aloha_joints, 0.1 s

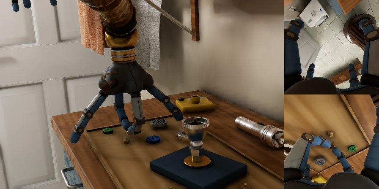R joints 25 81 -107 97 79 -74 -27, 646 -16 25, 0 0 -100, -21 98 0, 12, tips 0 -16 163, 141 0 161, 0 16 163, -138 0 164. L joints -29 104 75 140 -107 -92 -6, 383 454 348, 7 -4 -100, 27 -96 5, 195, tips 0 110 179, 110 0 179, 0 -110 179, -110 0 179. Torso joints 390. Camera 519 -906 355, 18 95 -26, 98 -20 -7
[-0.506, 1.811, 1.308, 2.436, -1.873, -1.614, -0.113, 1.00, 0.000, 0.110, 0.179, 0.110, 0.000, 0.179, 0.000, -0.110, 0.179, -0.110, 0.000, 0.179, 0.430, 1.422, -1.866, 1.690, 1.374, -1.293, -0.469, 0.06, 0.000, -0.016, 0.163, 0.141, 0.000, 0.161, 0.000, 0.016, 0.163, -0.138, 0.000, 0.164, 0.390]

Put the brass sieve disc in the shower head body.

[-0.506, 1.812, 1.307, 2.437, -1.874, -1.613, -0.114, 1.00, 0.000, 0.110, 0.179, 0.110, 0.000, 0.179, 0.000, -0.110, 0.179, -0.110, 0.000, 0.179, 0.469, 1.470, -1.862, 1.761, 1.352, -1.280, -0.444, 0.00, 0.000, -0.014, 0.162, 0.137, 0.000, 0.164, 0.000, 0.013, 0.161, -0.133, 0.000, 0.168, 0.390]
